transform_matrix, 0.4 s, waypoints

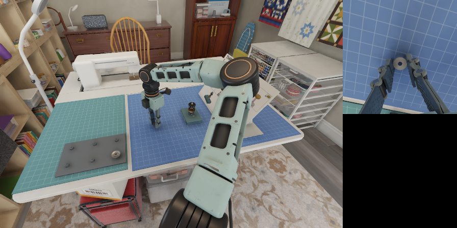R 508 -202 38, 0 -1 -100, -99 -12 0, 26. Base. Camera -13 84 616, 60 -45 -66, -60 -80 0
matrix: 0.120 -0.993 0.001 0.508 -0.993 -0.120 -0.012 -0.202 0.012 0.000 -1.000 0.038; gripper: 0.026
base: 0.000 0.000 0.000

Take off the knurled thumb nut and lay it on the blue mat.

matrix: 0.121 -0.993 0.007 0.508 -0.993 -0.122 -0.012 -0.202 0.013 -0.005 -1.000 0.029; gripper: 0.019
